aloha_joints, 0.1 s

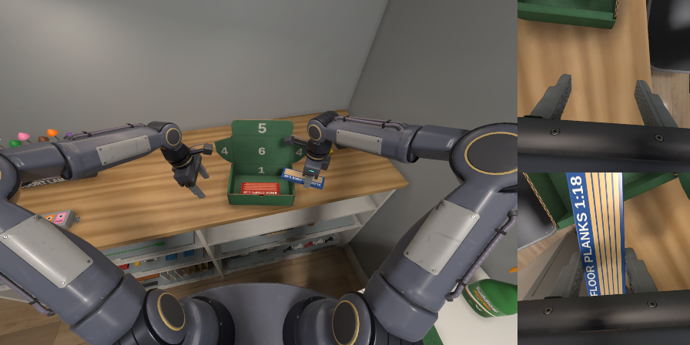R joints 16 36 36 95 -44 68 -34, 487 -171 114, 1 0 -100, 94 -33 1, 44. L joints 34 33 47 100 -33 61 -65, 460 188 114, 0 -26 -97, -100 1 0, 71. Torso joints 483. Base. Head 0 50. Camera 50 0 673, 64 0 -77, 0 -100 0
[0.602, 0.568, 0.816, 1.754, -0.572, 1.061, -1.142, 0.65, 0.275, 0.628, 0.629, 1.651, -0.761, 1.183, -0.585, 0.40, 0.483, 0.000, 0.000, 0.000, 0.001, 0.874]

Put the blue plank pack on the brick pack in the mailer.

[0.602, 0.569, 0.816, 1.754, -0.572, 1.060, -1.142, 0.65, 0.156, 0.718, 0.644, 1.597, -0.795, 1.214, -0.585, 0.38, 0.484, 0.000, 0.000, 0.000, 0.001, 0.874]
